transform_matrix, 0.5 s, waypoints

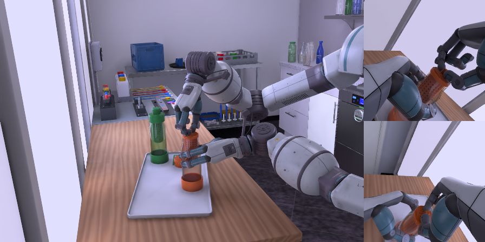R 704 -355 197, 3 2 -100, 87 49 4, 0, tips 25 43 131, 27 71 134, 9 55 81. L 703 -356 124, 47 -81 -34, -87 -49 -3, 54, tips 27 -20 153, 31 -93 154, 5 -95 155. Camera 1197 619 576, -41 -86 -29, -89 45 -5
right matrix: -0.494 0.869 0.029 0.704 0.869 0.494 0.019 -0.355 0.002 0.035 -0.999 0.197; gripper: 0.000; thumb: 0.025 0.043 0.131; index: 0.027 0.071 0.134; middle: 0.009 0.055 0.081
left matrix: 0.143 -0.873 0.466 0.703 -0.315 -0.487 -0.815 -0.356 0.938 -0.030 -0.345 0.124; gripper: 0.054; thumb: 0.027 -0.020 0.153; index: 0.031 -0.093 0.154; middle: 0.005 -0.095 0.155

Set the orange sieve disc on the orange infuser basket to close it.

right matrix: -0.495 0.869 0.026 0.704 0.869 0.494 0.019 -0.356 0.003 0.032 -0.999 0.180; thumb: 0.025 0.045 0.131; index: 0.028 0.069 0.134
left matrix: 0.145 -0.873 0.465 0.704 -0.314 -0.486 -0.815 -0.356 0.938 -0.028 -0.345 0.124; gripper: 0.039; thumb: 0.029 -0.056 0.145; index: 0.030 -0.069 0.149; middle: 0.005 -0.083 0.151
